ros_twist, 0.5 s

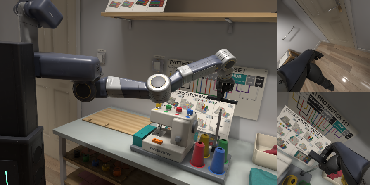R 216 -824 320, 9 -6 -99, 87 -48 11, 17, tips 16 31 124, 24 63 125, 6 63 125, -10 43 56, -22 42 51. L 488 269 251, 0 0 -100, -86 -50 0, 96, tips 15 12 123, 21 -106 124, 4 -106 125, -13 -107 122, -28 -104 102. Base. Camera -779 -423 579, 97 0 -25, 1 -100 6

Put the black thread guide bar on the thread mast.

right_twist: {linear: {x: -0.004, y: 0.000, z: -0.020}, angular: {x: 0.01, y: 0.04, z: 0.00}}
right_gripper: {position: 0.002}
right_thumb: {thumb_x: -0.002, thumb_y: 0.000, thumb_z: 0.000}
right_index: {index_x: 0.000, index_y: 0.000, index_z: 0.000}
right_middle: {middle_x: 0.000, middle_y: 0.001, middle_z: 0.002}
right_ring: {ring_x: 0.000, ring_y: 0.000, ring_z: 0.000}
right_little: {little_x: 0.000, little_y: 0.000, little_z: 0.000}
left_twist: {linear: {x: 0.000, y: 0.000, z: 0.000}, angular: {x: 0.00, y: 0.00, z: 0.00}}
left_gripper: {position: 0.096}
left_thumb: {thumb_x: 0.000, thumb_y: 0.000, thumb_z: 0.000}
left_index: {index_x: 0.000, index_y: 0.000, index_z: 0.000}
left_middle: {middle_x: 0.000, middle_y: 0.000, middle_z: 0.000}
left_ring: {ring_x: 0.000, ring_y: 0.000, ring_z: 0.000}
left_little: {little_x: 0.000, little_y: 0.000, little_z: 0.000}
cmd_vel: {linear: {x: 0.000, y: 0.000}, angular: {z: 0.000}}
